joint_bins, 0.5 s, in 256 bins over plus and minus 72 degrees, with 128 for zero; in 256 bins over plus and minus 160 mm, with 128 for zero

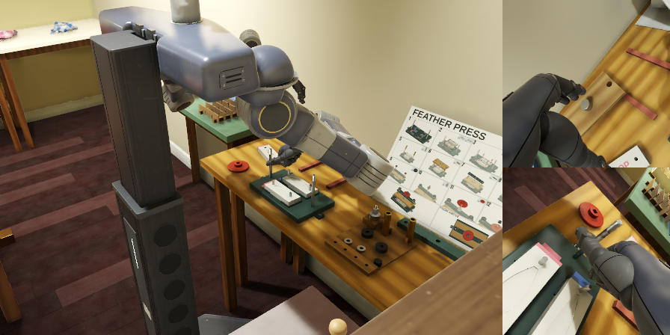R joints 17 52 -88 78 79 -56 -47, 392 87 56, 0 0 -100, -18 98 0, 0, tips 65 96 80, 22 51 74, 5 52 78, -12 48 73, -29 46 64. L joints 61 53 -65 112 51 -86 11, 480 221 238, 0 0 -100, -94 34 0, 96, tips 15 12 123, 21 -106 124, 4 -106 125, -13 -107 122, -28 -104 102. Torso joints 645. Base. Camera -395 -868 807, 48 72 -51, 82 -57 -3

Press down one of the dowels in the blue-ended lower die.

133 126 126 130 127 128 126 0 128 128 128 128 128 128 128 128 128 128 128 128 128 128 128 128 128 128 128 128 128 128 255 128 128 128 128 128 128 128 128 128 128 128 128 128 128 128 128 128 128 128
